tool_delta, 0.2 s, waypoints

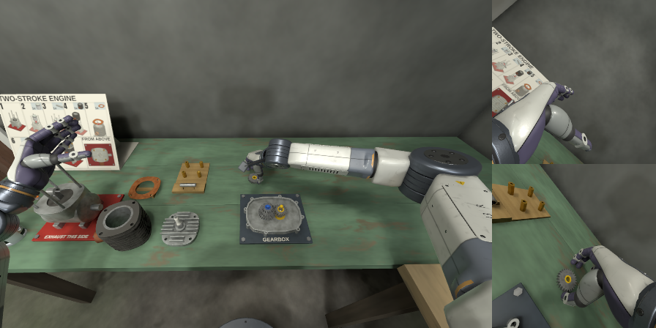R 33 519 474, -1 100 5, -42 -5 91, 61, tips 15 9 124, 24 85 125, 6 85 125, -10 40 66, -21 39 60. L -403 254 351, 78 -11 62, 62 31 -72, 96, tips 15 12 123, 21 -106 124, 4 -106 125, -13 -107 122, -28 -104 102. Base. Camera 554, 0 70 71, 100 0 0

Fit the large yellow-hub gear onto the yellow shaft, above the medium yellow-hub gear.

R500500520505502500488t500506500i500494500m500495500r500500500l500500498 L500500500 B500500500
